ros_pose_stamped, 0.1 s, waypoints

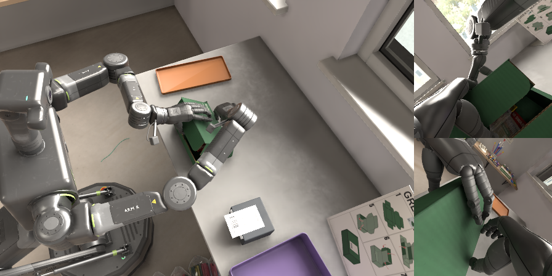R 666 -17 856, 5 1 -100, 1 100 1, 59, tips 20 12 125, 22 85 126, 4 86 125, -13 88 122, -27 89 109. L 564 7 880, 50 -8 -86, -85 13 -50, 96, tips 15 10 122, 21 -105 124, 4 -106 125, -12 -107 121, -28 -105 102. Base. Camera 350 -543 1817, 21 45 -87, 91 -41 1
right_pose: {position: {x: 0.6657, y: -0.0175, z: 0.8563}, orientation: {x: 0.006, y: 1.000, z: 0.004, w: 0.027}}
right_gripper: {position: 0.0590}
right_thumb: {thumb_x: 0.0197, thumb_y: 0.0116, thumb_z: 0.1246}
right_index: {index_x: 0.0222, index_y: 0.0846, index_z: 0.1257}
right_middle: {middle_x: 0.0040, middle_y: 0.0865, middle_z: 0.1250}
right_ring: {ring_x: -0.0128, ring_y: 0.0877, ring_z: 0.1216}
right_little: {little_x: -0.0271, little_y: 0.0894, little_z: 0.1091}
left_pose: {position: {x: 0.5643, y: 0.0069, z: 0.8804}, orientation: {x: -0.628, y: 0.734, z: -0.197, w: 0.170}}
left_gripper: {position: 0.0960}
left_thumb: {thumb_x: 0.0149, thumb_y: 0.0098, thumb_z: 0.1222}
left_index: {index_x: 0.0213, index_y: -0.1054, index_z: 0.1243}
left_middle: {middle_x: 0.0038, middle_y: -0.1062, middle_z: 0.1253}
left_ring: {ring_x: -0.0123, ring_y: -0.1067, ring_z: 0.1214}
left_little: {little_x: -0.0283, little_y: -0.1047, little_z: 0.1017}
base: {forward: 0.0000, left: 0.0000, turn_left: 0.000}

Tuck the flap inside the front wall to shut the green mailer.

right_pose: {position: {x: 0.6657, y: -0.0174, z: 0.8539}, orientation: {x: 0.004, y: 1.000, z: 0.000, w: 0.019}}
right_gripper: {position: 0.0636}
right_thumb: {thumb_x: 0.0177, thumb_y: 0.0081, thumb_z: 0.1246}
right_index: {index_x: 0.0215, index_y: 0.0865, index_z: 0.1257}
right_middle: {middle_x: 0.0036, middle_y: 0.0862, middle_z: 0.1250}
right_ring: {ring_x: -0.0127, ring_y: 0.0879, ring_z: 0.1217}
right_little: {little_x: -0.0270, little_y: 0.0896, little_z: 0.1087}
left_pose: {position: {x: 0.5653, y: 0.0064, z: 0.8797}, orientation: {x: -0.628, y: 0.732, z: -0.200, w: 0.169}}
left_thumb: {thumb_x: 0.0148, thumb_y: 0.0075, thumb_z: 0.1223}
left_index: {index_x: 0.0212, index_y: -0.1054, index_z: 0.1245}
left_middle: {middle_x: 0.0038, middle_y: -0.1063, middle_z: 0.1253}
left_ring: {ring_x: -0.0123, ring_y: -0.1068, ring_z: 0.1213}
left_little: {little_x: -0.0284, little_y: -0.1047, little_z: 0.1017}
base: {forward: -0.0003, left: -0.0001, turn_left: 0.000}
